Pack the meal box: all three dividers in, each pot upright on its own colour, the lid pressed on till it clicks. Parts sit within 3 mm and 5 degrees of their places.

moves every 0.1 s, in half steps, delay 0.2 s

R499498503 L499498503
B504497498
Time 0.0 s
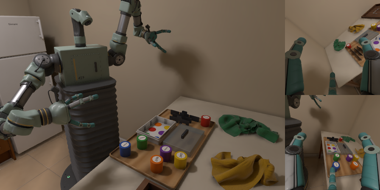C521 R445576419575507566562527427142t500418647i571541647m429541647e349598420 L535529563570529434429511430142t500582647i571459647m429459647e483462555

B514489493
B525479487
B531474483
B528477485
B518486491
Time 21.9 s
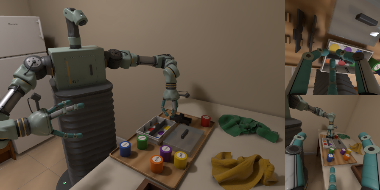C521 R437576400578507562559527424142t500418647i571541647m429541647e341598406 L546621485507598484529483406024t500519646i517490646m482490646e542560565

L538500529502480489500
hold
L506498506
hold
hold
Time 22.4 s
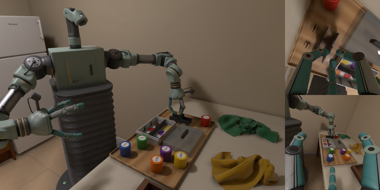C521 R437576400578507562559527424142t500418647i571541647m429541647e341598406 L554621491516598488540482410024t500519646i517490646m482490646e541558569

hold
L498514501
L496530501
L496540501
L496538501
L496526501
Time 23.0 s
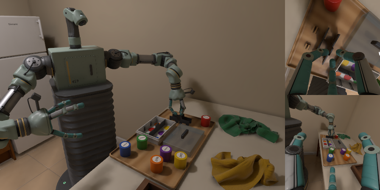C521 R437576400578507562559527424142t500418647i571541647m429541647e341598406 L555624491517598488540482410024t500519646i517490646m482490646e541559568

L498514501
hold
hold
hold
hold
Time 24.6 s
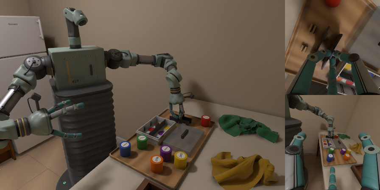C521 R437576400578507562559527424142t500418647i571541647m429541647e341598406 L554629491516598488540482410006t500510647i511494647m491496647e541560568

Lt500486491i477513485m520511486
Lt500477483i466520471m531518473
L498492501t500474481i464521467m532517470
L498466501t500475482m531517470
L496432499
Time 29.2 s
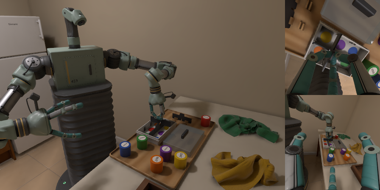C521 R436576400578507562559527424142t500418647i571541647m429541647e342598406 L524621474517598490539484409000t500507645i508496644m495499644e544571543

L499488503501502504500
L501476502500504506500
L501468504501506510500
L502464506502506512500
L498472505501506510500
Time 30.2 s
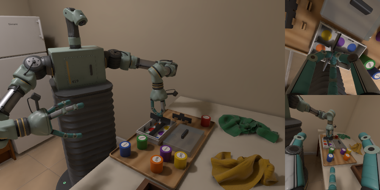C521 R437576400578507562559527424142t500418647i571541647m429541647e341598406 L525616474509599492536489407000t500507645i508495645m494499644e545568544

L498498501504504501500
L500500500509508501500
L500510500
L500518500
L498522501
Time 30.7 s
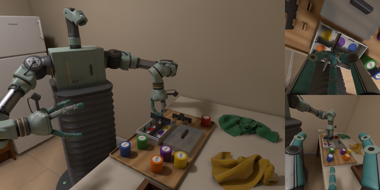C521 R437576400578507562559527424142t500418647i571541647m429541647e341598406 L525616474509599494533492406000t500507645i508495645m494499644e545568543

L498520501
L500514500
L502508499
L502504499499500498500
L500502500497500497500
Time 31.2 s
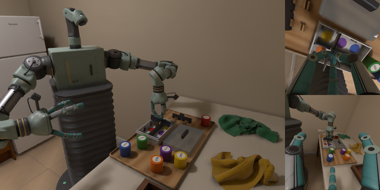C521 R437576400578507562559527424142t500418647i571541647m429541647e341598406 L525620474509600495533493406000t500507645i508495645m494499644e544569542

L498502501495500491500
L497506503492500488500i467520470
L497510503492500488500
L497512503493500492500
L497518503495500493500
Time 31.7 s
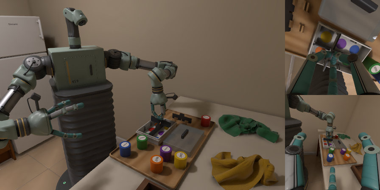C521 R437576400578507562559527424142t500418647i571541647m429541647e341598406 L525621474514599492532488406000t500507645i508495645m494499644e544570543

L497524503
L499528503
L499528503500500500500
L498522501
L498516501
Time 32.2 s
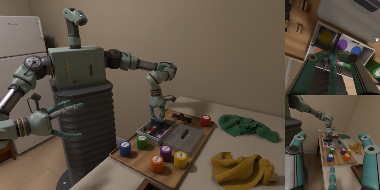C521 R437576400578507562559527424142t500418647i571541647m429541647e341598406 L525626474516598490532485406000t500507645i508495645m494499644e544572544

hold
hold
hold
hold
L499500503t500480487i473516479m525512480
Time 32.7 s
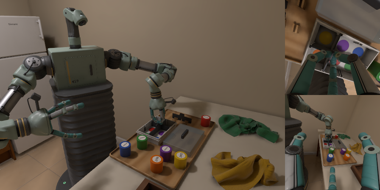C521 R437576400578507562559527424142t500418647i571541647m429541647e341598406 L525628474516598490532485406000t500508645i508495645m494499644e543573545

Lt500493496i490506494m509505494
Lt500501500i501500500m499500500
Lt500502500i502499500m498499500
Lt500503500i502498500m498498500
L500496500t500503499i503498500m497498500
L499468503t500509500i508496501m491493501
L501438504500504500500t500510501i510495502m489491502
L519420517501516497500t500507501i506497501m492493501
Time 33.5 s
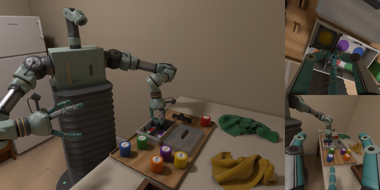C521 R437576400578507562559527424142t500418647i571541647m429541647e341598406 L525627474516598490532486406014t500516645i514492645m487495645e543573545

L539424531503530497500t500502501i502499501m497497501
L556448544507542495500i499501500
L565474551507548495500
L570492554509552495500
L571500556508552493500
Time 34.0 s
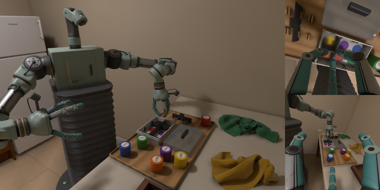C521 R437576400578507562559527424142t500418647i571541647m429541647e341598406 L534616481516598489509488401024t500520646i518490646m482490646e544564553

L571504556508554493500
L571504556508554493500
L571504556508554493500
L571504556508554493500
L571504556508554493500
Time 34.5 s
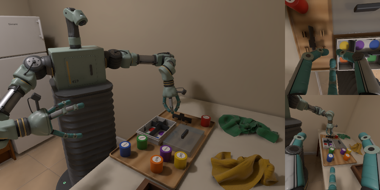C521 R437576400578507562559527424142t500418647i571541647m429541647e341598406 L548617491516598489473494404024t500520646i517490646m482490646e541557567

L570508554506552494500
L561514546506546494500
L548522538504536494500
L530518525503524497500
hold
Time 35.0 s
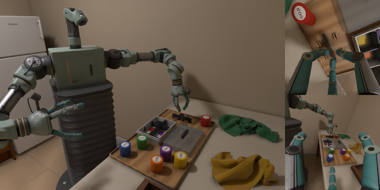C521 R437576400578507562559527424142t500418647i571541647m429541647e341598406 L559620500516598488446499416024t500520646i517490646m482490646e538552575

hold
L499498503
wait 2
L496514501
L496530499
L496540499
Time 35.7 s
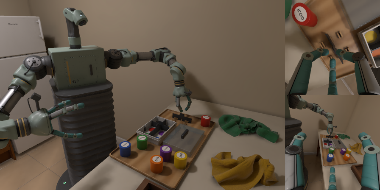C521 R437576400578507562559527424142t500418647i571541647m429541647e341598406 L562622501516598488442500419024t500520646i517490646m482490646e537551576

L496538499
L496526501
hold
hold
hold
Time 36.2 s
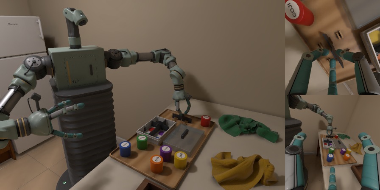C521 R437576400578507562559527424142t500418647i571541647m429541647e341598406 L561628501516598488442500419024t500520646i517490646m482490646e538553575

L498498501
hold
Lt500496500i497502500m503501500
L498498501t500495500i496502500m504502500
L498500501t500495500i496502500m504502500
Lt500495500i496502500m504502500
Lt500495500i496502500m504502500
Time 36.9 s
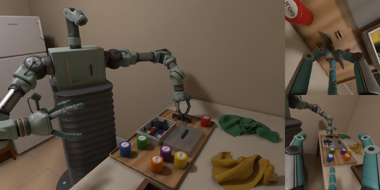C521 R437576400578507562559527424142t500418647i571541647m429541647e341598406 L561629501516598488442500419017t500516646i515492646m485492646e538553575

Lt500495500i496502500m504502500
Lt500495500i496503500m504502500
Lt500501500i495503500m501500500
hold
Lt500501499i494504499
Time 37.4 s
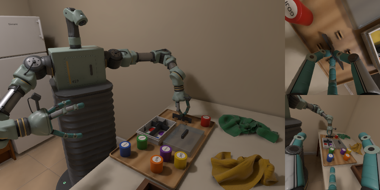C521 R437576400578507562559527424142t500418647i571541647m429541647e341598406 L561629501516598488442500419008t500511647i510493648m489493647e538553575

Lt500493497i493505495m506504496
Lt500481490i480512485m520512486
Lt500472482i471518472m530518474
Lt500470479i469520468m531519472
L498490501t500472480i469520469m529518473
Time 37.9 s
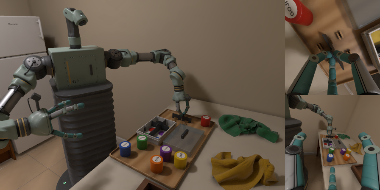C521 R437576400578507562559527424142t500418647i571541647m429541647e341598406 L561629501516598488442500419000t500510646i505495646m494495644e538553575

L499464503i470520470m529518472
L496432499
L484398491
L468382475502498499500
L438400450503500501500
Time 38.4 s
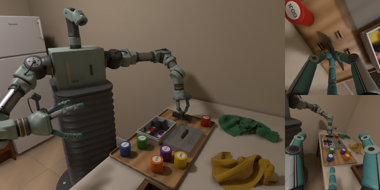C521 R437576400578507562559527424142t500418647i571541647m429541647e341598406 L561623501516598488442500419000t500509646i505495645m495495644e538552576

L413432427503500503500
L394466410504500505500
L385486403505500507500e536548381
L382494400e531542361
L379498399504502505500
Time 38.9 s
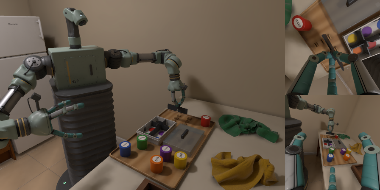C521 R437576400578507562559527424142t500418647i571541647m429541647e341598406 L548609489515598490442500419000t500509646i505495645m495495644e542557563

L379498399504502505500
L382500402504502505500
L398506415504500505500
L417514434502500506500i471521470
L447512459501500504500
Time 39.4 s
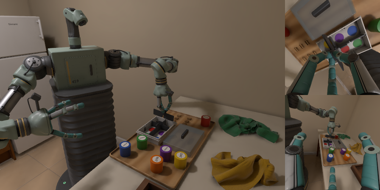C521 R437576400578507562559527424142t500418647i571541647m429541647e341598406 L525609470511599493441500419000t500509646i505495645m495495644e546564535

L472508480
hold
hold
hold
L498498501
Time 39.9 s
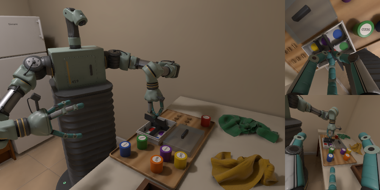C521 R437576400578507562559527424142t500418647i571541647m429541647e341598406 L516611463509599493441500419000t500509646i505495645m495495644e545566526

L498500501
L499514498
L499528496
L499536496499500498500
L499536498
L498530501i471522471
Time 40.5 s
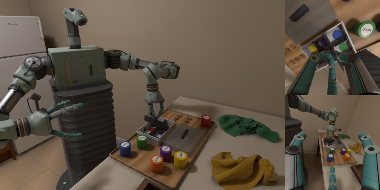C521 R437576400578507562559527424142t500418647i571541647m429541647e341598406 L516616462509599493441500419000t500509646i505495645m495495644e544568526

L500522500
L500512500
L502506499
L502502499497500499500
L502502499497500497500
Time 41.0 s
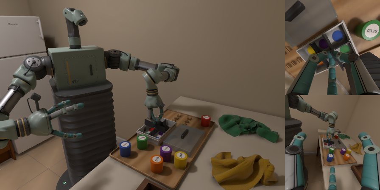C521 R437576400578507562559527424142t500418647i571541647m429541647e341598406 L516620462510599493441500419000t500509646i505496645m495495644e544570527

L498502501494500494500
L497506503492500490500
L497510503492500488500
L497512503492500490500
L497518503t499472479i472522471
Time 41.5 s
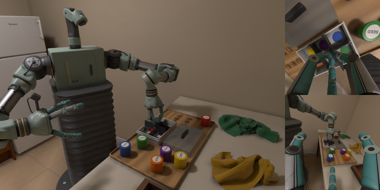C521 R437576400578507562559527424142t500418647i571541647m429541647e341598406 L516621461515598489441500419000t500509646i505496645m495495644e544571527

L497524503e498504501
L499528503
L499526503
L498522501
L498516501
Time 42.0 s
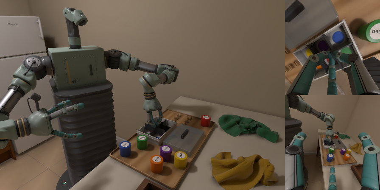C521 R437576400578507562559527424142t500418647i571541647m429541647e341598406 L516625462517598488441500419000t500509645i505495645m495495644e544572528

L498510501
hold
hold
hold
Lt499472480i472523472
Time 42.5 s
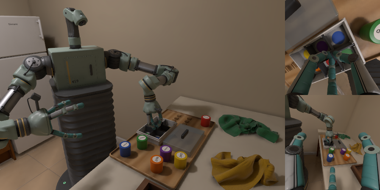C521 R437576400578507562559527424142t500418647i571541647m429541647e341598406 L516628462517598488441500419000t500509645i505495645m495495644e543574529

hold
Lt499478486i478519480m523515481
Lt500492496i492507495m509506495
L499500503t500501500i501500500m499500500
Lt500502500i502499500m498499500
Lt500503499i502499499m498499499
Lt500503499i503499499m497498499
L498494501t500513500i514493500m488494501
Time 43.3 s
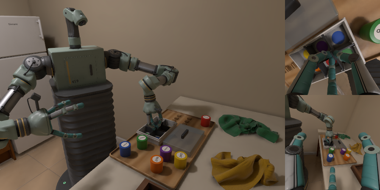C521 R437576400578507562559527424142t500418647i571541647m429541647e341598406 L516628462517598487441500419004t500512646i507494646m493494645e543574529

L497466497t500525500i524488500m480490502
L490438489t500533500i526487501m476488503
L471434459494500502500t500518501i518491501
L447446428489500504500t500506501
L429470402483502506500t500498501e480496397
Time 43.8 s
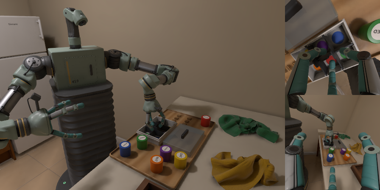C521 R437576400578507562559527424142t500418647i571541647m429541647e341598406 L516623461517598487441499419055t500540646i530483646m472484646e544571526

L423488390481502507500t500498500m498499500e474498390
L428498398483502506500e474496403
L438500414485500505500e476496420
L459500445
hold
